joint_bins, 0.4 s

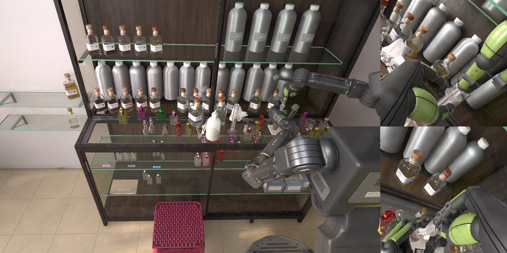R joints 95 1 -92 66 59 -84 83, 606 42 208, 0 0 -100, 96 -27 0, 0, tips 15 42 124, 24 50 125, 6 51 125, -10 41 60, -22 40 55. L joints 26 13 -42 102 -30 -57 135, 604 45 157, 76 -60 -25, -62 -79 0, 15, tips 15 -31 125, 24 -60 126, 7 -60 125, -10 -43 56, -22 -41 51. Torso joints 436. Base. Camera -468 614 913, 77 -5 -64, -4 -100 3

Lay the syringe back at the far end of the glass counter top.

133 129 132 129 130 124 124 0 128 128 128 128 128 128 128 128 128 128 128 128 128 128 128 128 128 128 128 128 128 128 1 128 128 128 128 128 128 128 128 128 128 128 128 128 128 128 128 128 128 128
